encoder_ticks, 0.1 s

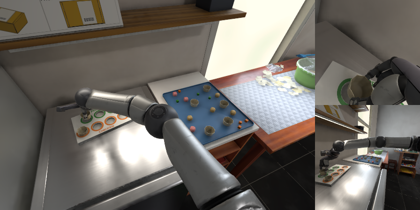R joints 91 1 77 47 -107 -49 68, 677 97 52, 3 26 -97, 100 -10 0, 23, tips 13 13 105, 13 62 105, 5 37 59, -8 35 52. Torso joints 740. Base. Camera 127 -31 566, 65 -27 -71, -38 -92 0
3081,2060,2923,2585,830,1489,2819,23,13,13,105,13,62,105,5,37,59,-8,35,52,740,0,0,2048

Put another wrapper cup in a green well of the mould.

3005,2047,3035,2554,718,1465,2792,8,12,18,104,13,59,105,5,37,58,-8,34,52,744,0,0,2048
